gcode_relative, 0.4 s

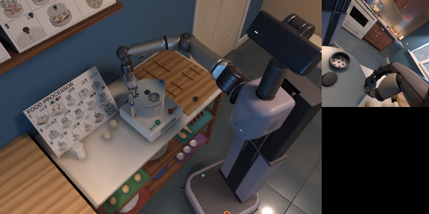R 408 -429 257, 0 1 -100, 16 99 1, 22, tips 12 21 104, 19 56 105, 5 55 105, -9 36 47. Base. Camera 663 388 1257, -27 -54 -80, -90 44 0

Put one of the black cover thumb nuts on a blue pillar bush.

G91 G1 X13.8 Y7.1 Z-15.1 A-0.1 B0.0 C5.4 S7.8
